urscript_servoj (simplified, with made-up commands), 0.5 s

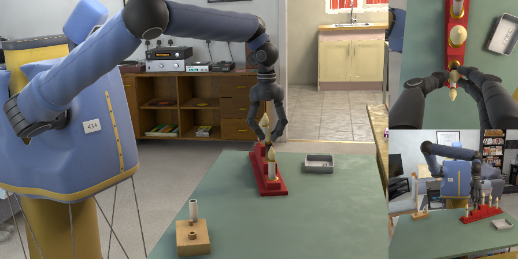R joints 123 -1 -104 89 -76 33 147, 692 225 168, 0 0 -100, 84 54 0, 14, tips 0 -19 177, 15 17 179, -15 17 178. Torso joints 463. Camera 1394 -1181 615, -56 79 -26, 82 57 -6
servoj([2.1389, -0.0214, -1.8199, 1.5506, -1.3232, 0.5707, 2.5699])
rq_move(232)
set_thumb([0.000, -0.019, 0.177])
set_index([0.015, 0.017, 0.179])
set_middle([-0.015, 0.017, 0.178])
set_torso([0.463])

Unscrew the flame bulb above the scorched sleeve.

servoj([2.2208, -0.0408, -1.9313, 1.5696, -1.1838, 0.6448, 1.6208])
rq_move(255)
set_thumb([0.000, -0.007, 0.173])
set_index([0.015, 0.010, 0.176])
set_middle([-0.015, 0.012, 0.176])
